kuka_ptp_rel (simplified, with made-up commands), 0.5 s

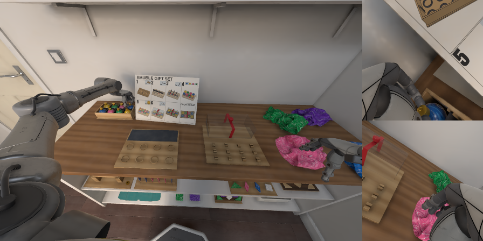R joints 52 108 -59 125 -106 45 -134, 478 -400 959, 0 0 -100, 100 0 0, 104, tips 9 -10 133, 25 112 135, 6 113 135, -11 113 131. L joints 58 67 -61 61 93 -44 -9, 764 569 858, 0 1 -100, -98 19 0, 5, tips 17 -35 122, 18 -65 124, 7 -47 70, -11 -45 62. Torso joints 668. Base. Head 14 42. Camera 136 20 1373, 72 18 -67, 24 -97 0

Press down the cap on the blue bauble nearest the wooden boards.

L: PTP_REL {A1 -0.07, A2 -0.11, A3 0.06, A4 -0.10, A5 -0.05, A6 0.04, A7 -0.04}
L: GRIP(12.5)
L: SET_thumb({thumb_x -1.3, thumb_y 7.6, thumb_z 0.9})
L: SET_index({index_x -1.1, index_y -6.8, index_z 0.2})
L: SET_ring({ring_x 0.0, ring_y 1.0, ring_z 1.9})
